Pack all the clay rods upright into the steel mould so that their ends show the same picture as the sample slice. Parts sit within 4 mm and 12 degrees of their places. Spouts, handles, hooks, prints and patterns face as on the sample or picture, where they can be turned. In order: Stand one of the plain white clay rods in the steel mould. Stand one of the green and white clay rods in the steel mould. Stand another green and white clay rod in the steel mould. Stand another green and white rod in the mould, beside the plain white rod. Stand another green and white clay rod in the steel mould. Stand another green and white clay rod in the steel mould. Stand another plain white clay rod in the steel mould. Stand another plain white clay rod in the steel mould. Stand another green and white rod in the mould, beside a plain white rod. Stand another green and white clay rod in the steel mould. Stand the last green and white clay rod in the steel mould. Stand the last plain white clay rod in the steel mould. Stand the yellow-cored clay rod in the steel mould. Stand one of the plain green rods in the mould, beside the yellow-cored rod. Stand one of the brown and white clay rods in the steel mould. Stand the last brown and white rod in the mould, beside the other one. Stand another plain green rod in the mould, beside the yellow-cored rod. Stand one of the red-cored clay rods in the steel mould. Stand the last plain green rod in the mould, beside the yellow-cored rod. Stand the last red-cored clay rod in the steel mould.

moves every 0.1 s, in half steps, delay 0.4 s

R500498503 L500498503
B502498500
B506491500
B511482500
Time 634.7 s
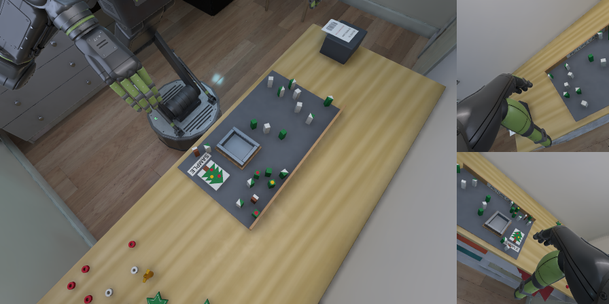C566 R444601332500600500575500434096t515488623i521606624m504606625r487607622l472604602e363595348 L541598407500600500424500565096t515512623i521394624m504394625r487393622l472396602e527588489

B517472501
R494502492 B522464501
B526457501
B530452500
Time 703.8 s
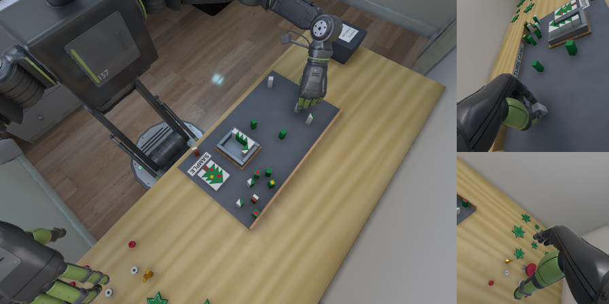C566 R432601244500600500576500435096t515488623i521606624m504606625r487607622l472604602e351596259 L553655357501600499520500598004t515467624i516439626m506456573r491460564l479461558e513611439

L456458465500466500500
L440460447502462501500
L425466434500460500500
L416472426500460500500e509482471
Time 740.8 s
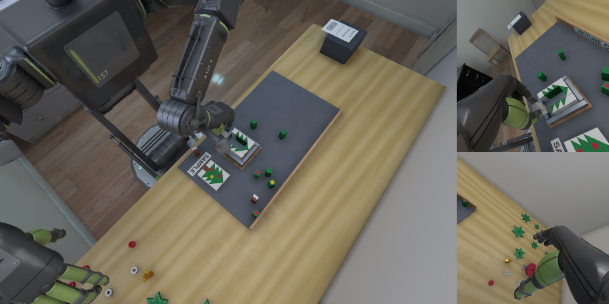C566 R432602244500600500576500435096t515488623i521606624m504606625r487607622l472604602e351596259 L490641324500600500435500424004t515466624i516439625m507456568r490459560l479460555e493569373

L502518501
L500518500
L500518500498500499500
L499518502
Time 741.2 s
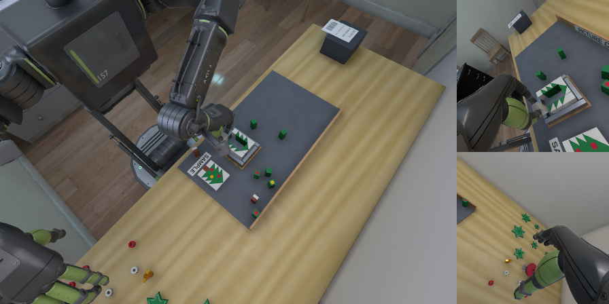C566 R432602244500600500576500435096t515488623i521606624m504606625r487607622l472604602e351596259 L489645323500600501436501423004t515466624i516439625m507456568r490459560l479460555e493571371

L499520502
L500520503
L500516503
L500508503
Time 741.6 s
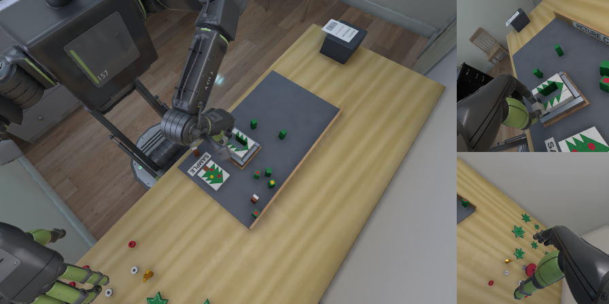C566 R432602244500600500576500435096t515488623i521606624m504606625r487607622l472604602e351596259 L490649323501600500436501423004t515466624i516439625m507456568r490459560l479460555e493574370

hold
hold
L499502502t501496499i500504499
L499504502t500499500i500501500
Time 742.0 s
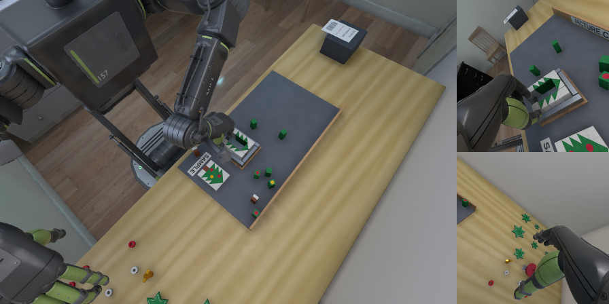C566 R432602244500600500576500435096t515488623i521606624m504606625r487607622l472604602e351596259 L489653323501600500436501423004t515466624i516439625m507456568r490459560l479460555e493576369

Lt500501500i500499500
L500498503t500503500i500497500
L500496503t500504500i500497500
L500494503t500503500
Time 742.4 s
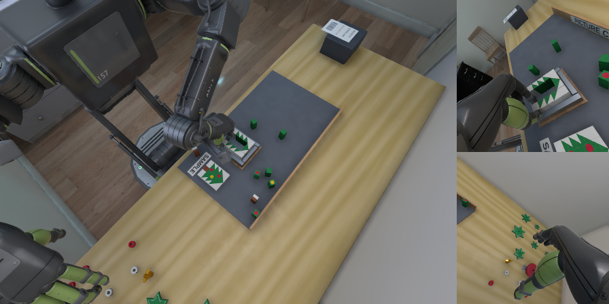C566 R432602244500600500576500435096t515488623i521606624m504606625r487607622l472604602e351596259 L489654323501600500436501423004t515467624i515439625m507456568r490459560l479460555e493576369

L499488504500504500500m500500502r500500502l500500502
L502482501500508500500r500501503
L512474492500514500500m500500502r500501504
L526472480500522500500m500500502r500500502l500500502
